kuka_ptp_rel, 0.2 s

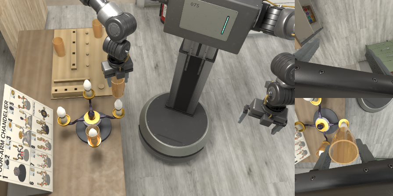R joints 122 35 -114 115 -75 22 126, 478 -254 380, 0 0 -100, -65 76 0, 56. L joints 133 34 -123 105 -75 31 155, 506 292 444, 0 0 -100, 0 100 0, 110. Torso joints 898. Base. Camera 1109 33 1369, -52 -13 -85, -34 94 6

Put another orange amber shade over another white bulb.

R: PTP_REL {A1 -3.95, A2 -0.06, A3 -0.61, A4 0.40, A5 1.59, A6 -4.26, A7 0.67}
R: GRIP(50.2)
L: PTP_REL {A1 0.08, A2 0.06, A3 0.08, A4 0.25, A5 -0.01, A6 -0.03, A7 0.20}
